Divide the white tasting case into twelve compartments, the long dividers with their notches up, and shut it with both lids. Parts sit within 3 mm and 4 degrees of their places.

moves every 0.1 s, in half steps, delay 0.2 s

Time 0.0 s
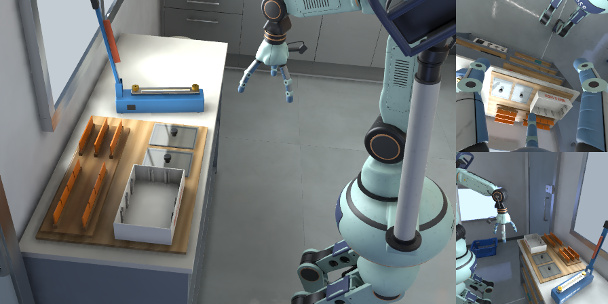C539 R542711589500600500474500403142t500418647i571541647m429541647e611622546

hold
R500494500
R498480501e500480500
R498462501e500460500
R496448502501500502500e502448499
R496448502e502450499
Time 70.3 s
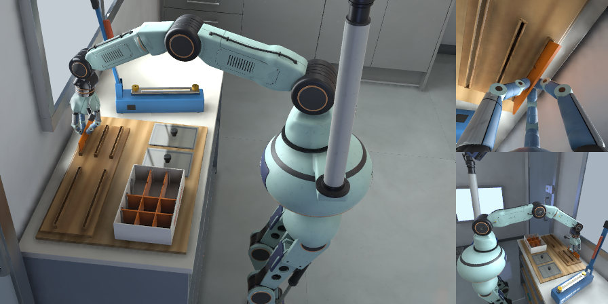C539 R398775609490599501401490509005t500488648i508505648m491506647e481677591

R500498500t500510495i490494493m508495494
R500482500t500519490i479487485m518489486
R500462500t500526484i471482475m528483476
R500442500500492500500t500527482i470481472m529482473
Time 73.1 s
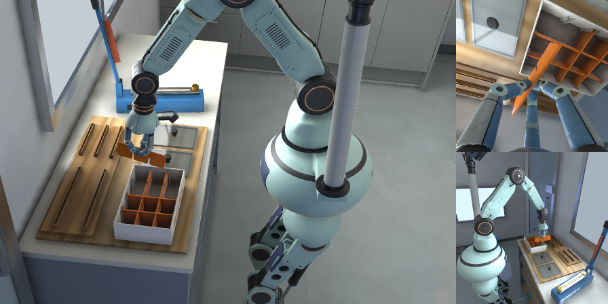C539 R455753557493600501480499402000t500490646i505504646m495504645e512623564

R529526473500486498500
R512526489
R503518497
R500510500
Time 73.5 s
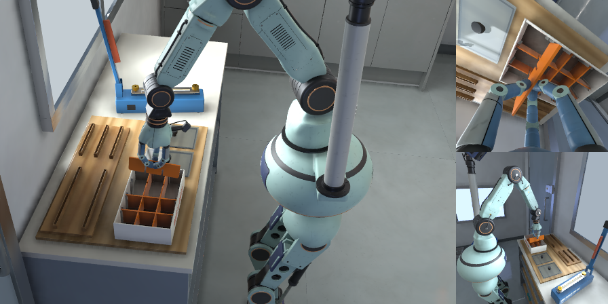C539 R462758550493600501492500400000t500490646i505504646m495504645e513623560

hold
hold
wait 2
R498512498500500498500
R497522497497502497500
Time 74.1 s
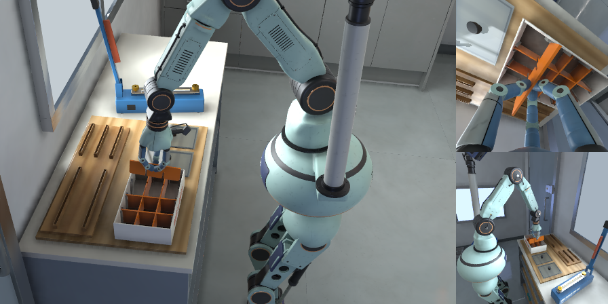C539 R462759550494600501492500400000t500490646i505504646m495504645e512624560

R500522498498502498500
R502516500498500502500
R506510499
R508506500500500500500
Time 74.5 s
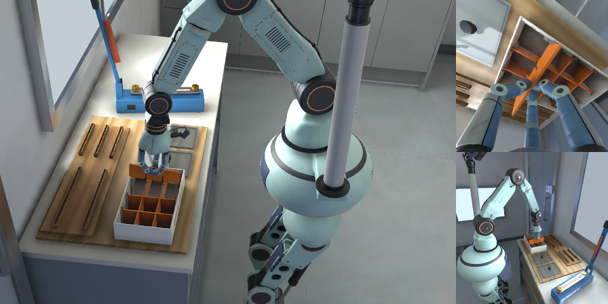C539 R462763549495600499491499400000t500490646i505504646m495504645e509626560

R502508500501500494500
R496512501500500490500
R496518501500500490500
R498522500498500492500
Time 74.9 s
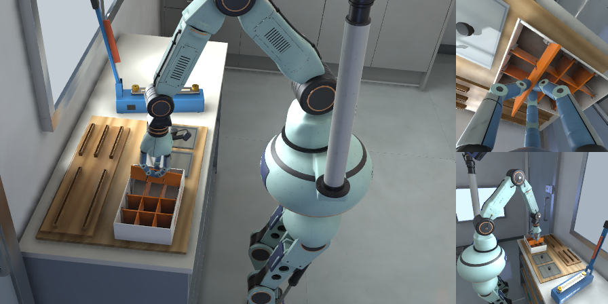C539 R463765549497600499491499400000t500490646i505504646m495504645e507628559

R498524500499500494500
R498526500
R500526500
R500526500
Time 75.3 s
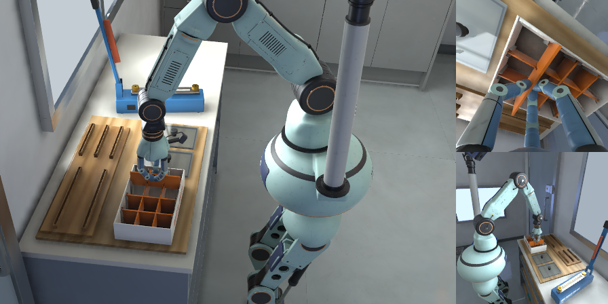C539 R462769549503600499491499400000t500490646i505504646m495504645e502633559

R500524500
R500522500
R500514500
R500506500
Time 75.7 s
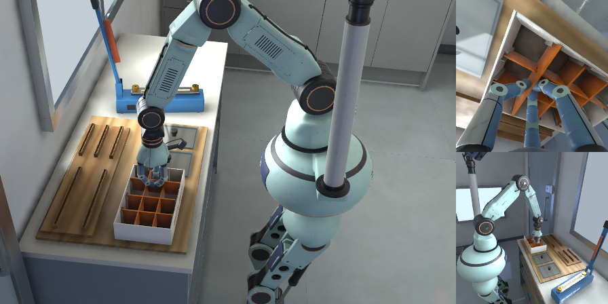C539 R462775549503600499491499400000t500490646i505504646m495504645e499636558

hold
hold
Rt500514492i483490488m516490488
Rt500501500i499500500m501500500
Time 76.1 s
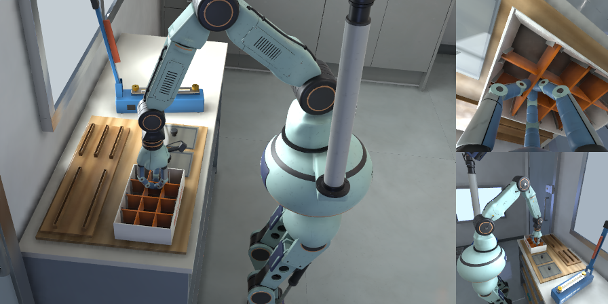C539 R462776549502600499491499400000t500490646i505504646m495504645e499637558

Rt500498500i502501500m498501500
Rt500497500i503502500m497502500
Rt500497499i503501499m496502499
hold
R498502500t500500499m496502501
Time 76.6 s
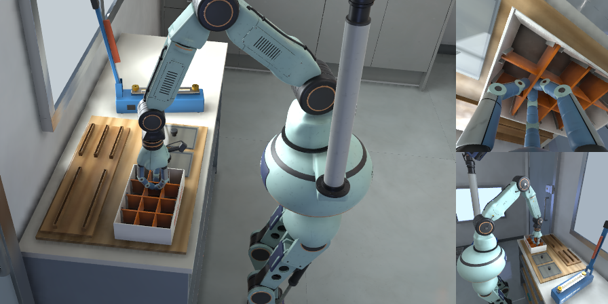C539 R462776549502600499491499400005t500486647i508506646m494505645e499637558

Rt500501500m495502502
hold
R498500500m494502503
R498498500m493502503
R498494500m493502503
R498484500m493502503
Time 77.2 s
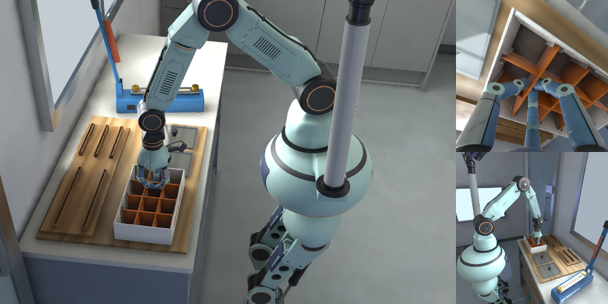C539 R462776549502600499491499400006t500486646i509506646m493506644e499636559

R498470498m494501502
R500456500500506500500t500488500i512507501m487506501
R502448500500518500500t500483500i517510501m486508500
R501454506500528500500
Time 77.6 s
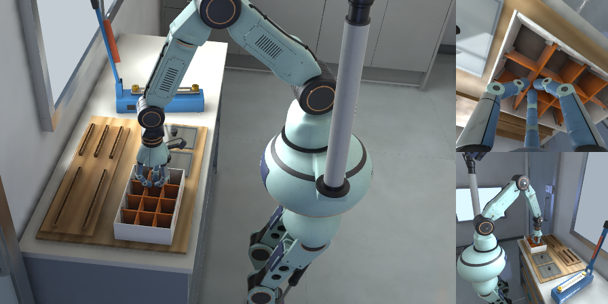C539 R462771549502600499491499400012t500486646i510506646m486508647e503632559

R501468514502534498500t500493500
R503480522502536498500i504502500
R504492530500536500500
R506496536500536500500i501500500
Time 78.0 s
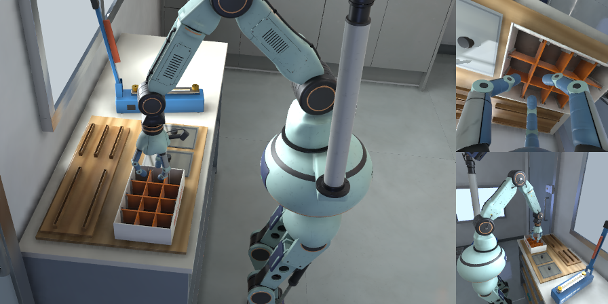C539 R462762551502600499469500405045t500469646i526516647m473515647e507627561

R506500536500536500500
R505500534502536500500
R505500534502536500500
R505500534502536500500
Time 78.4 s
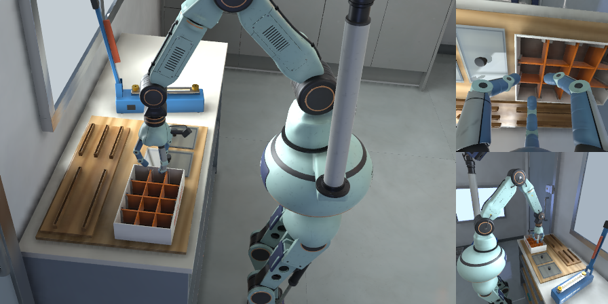C539 R464762559502600498444499417046t500469646i527516647m473516647e508626565

R505500534500536502500
R505500534500536502500
R505500534502536500500
R505500534502536500500
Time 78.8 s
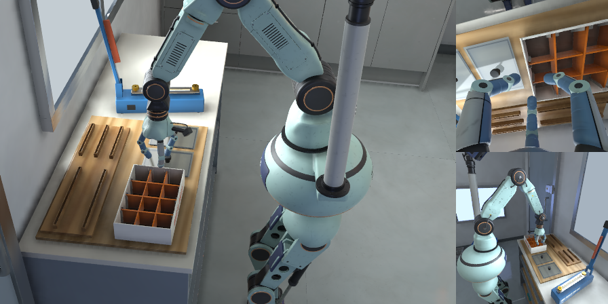C539 R465762566501600498424500435046t500469646i527516647m473516647e509625569

R505500534500536500500
R506500536500536500500
R506500536502536500500
R506500536502536500500
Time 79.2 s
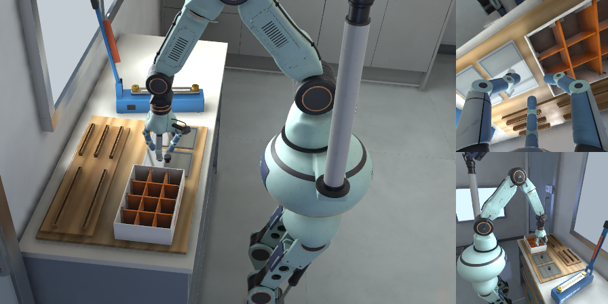C539 R466762574501600499409500459046t500469646i527516647m473516647e510625573

R508502535502536500500
R508504537500536500500
R506508536500536500500
R505518534502530500500
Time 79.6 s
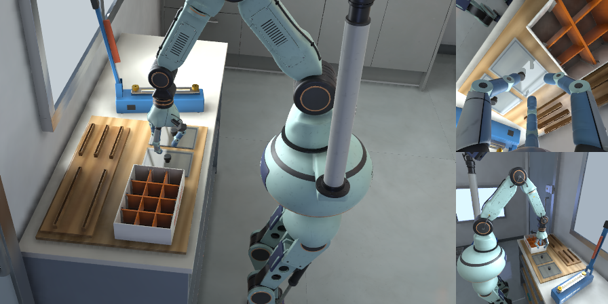C539 R467762581500600500401500485046t500469646i527516647m473516647e510625577

R505534532502522500500
R503546524500512502500
R503552514
R503546505
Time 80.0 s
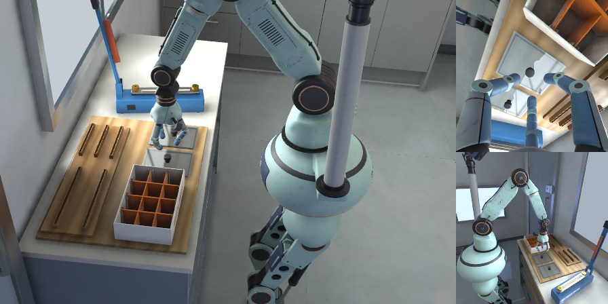C539 R468767589501600500400501506046t500469646i527516647m473516647e506629581

R500530500
R500516500
hold
R500500500
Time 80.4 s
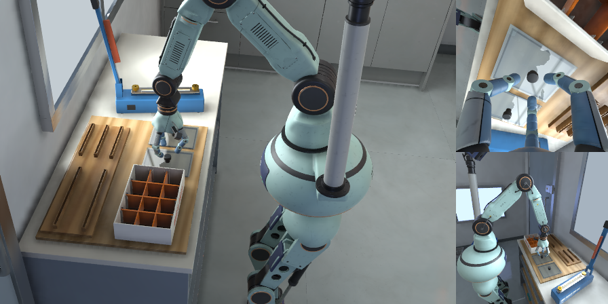C539 R468776590500600500400500507046t500469646i527516647m473516647e502634583

hold
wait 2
R500512498t500502500i497498499m503498499
R499522496t500509498i488493496m512493496
R499526496t500503499i496497499m504498499
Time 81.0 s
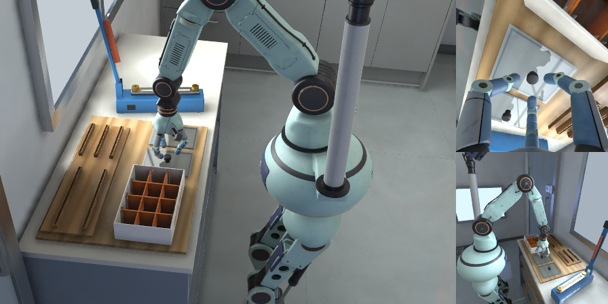C539 R468776590500600500400500507046t500469646i527516647m473516647e501635583

R502524498t500509497i490494496m511494496
R502518498t500502501i500500502m501500502
R500508500t500501502i500500502m500500502
R500502500t500500502i501500503m499500503
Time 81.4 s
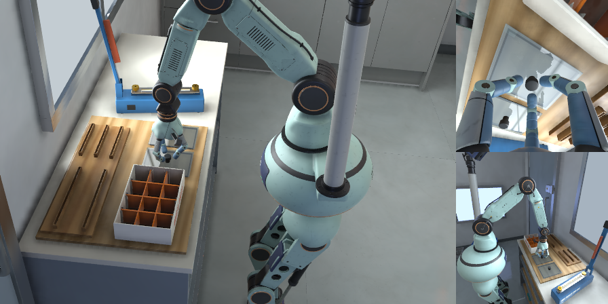C539 R468782589500600500400500507025t500478644i517510644m483510644e498639583

Rt500503501i498499501m502498501
Rt500505500i496498500m504498500
Rt500505500i495498500m505497500
Rt500505500i496498500m505498500
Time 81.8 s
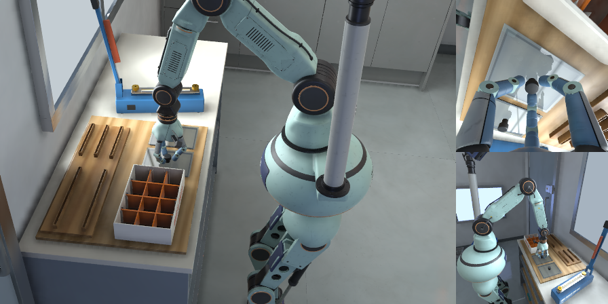C539 R468782589500600500400500507025t500479647i518510647m483510647e498639583

Rt500504499i496497498m504498498
Rt500511494i486492491m514492491
Rt500519489i477486484m523486484
R500498500t500521488i474485482m525485482
R500480500t500520489
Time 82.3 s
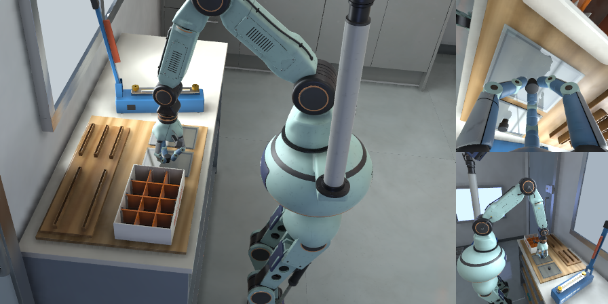C539 R468782589500600500400500507018t500483646i515509646m486508646e498639583

R500458500i475485483m525486483
R498430500
R499410496
R497406478
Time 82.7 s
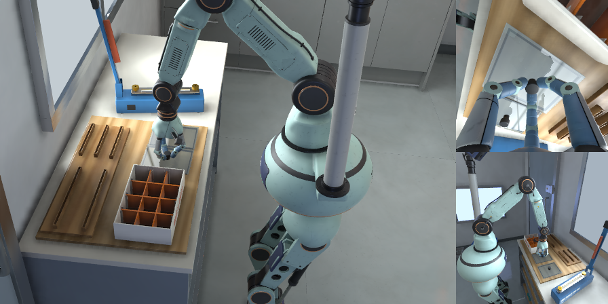C539 R468776589500600500400500507017t500483646i514509646m486508646e503632582

R494420454
R488450425500502498500
R487484403
R485500393
